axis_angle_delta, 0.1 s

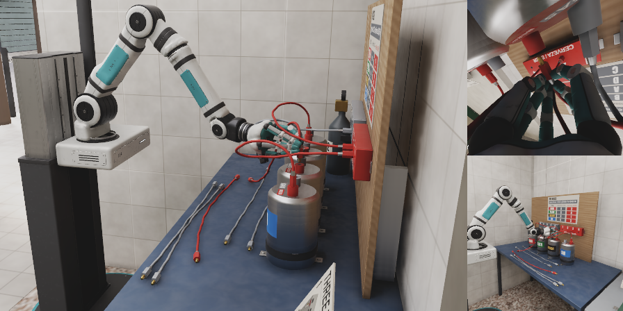R 761 -132 279, 92 -37 -11, 17 13 98, 10, tips 0 -10 150, 25 -5 146, 15 16 147, 1 8 150, 0 0 147. Base. Camera 867 -1380 635, -21 93 -29, 97 23 0

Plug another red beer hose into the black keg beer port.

position: -0.1 0.0 -0.4; rotation: 0.89 0.45 0.00 3.6; gripper: 3.2; thumb: 0.0 3.1 -2.2; index: -3.1 0.7 -2.0; middle: -2.3 -2.7 -2.4; ring: 2.0 -3.8 -3.2; little: 3.4 1.1 -3.0
base: 0.0 0.0 0.0
